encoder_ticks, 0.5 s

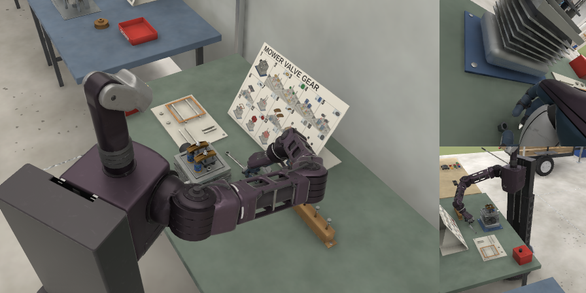R joints 75 36 -100 68 125 -64 -91, 500 -124 14, 0 -1 -100, -32 95 -1, 12, tips 14 22 90, 14 56 92, 5 37 62, -8 34 55, -17 33 50. Torso joints 654. Base. Camera -376 -467 1080, 62 34 -70, 49 -87 1
2902,2460,913,2825,3471,1322,1011,12,14,22,90,14,56,92,5,37,62,-8,34,55,-17,33,50,654,0,0,2048

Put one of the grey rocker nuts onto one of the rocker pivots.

2873,2442,922,2787,3467,1317,966,12,14,23,91,14,57,92,5,37,62,-8,34,55,-18,33,49,654,0,0,2048
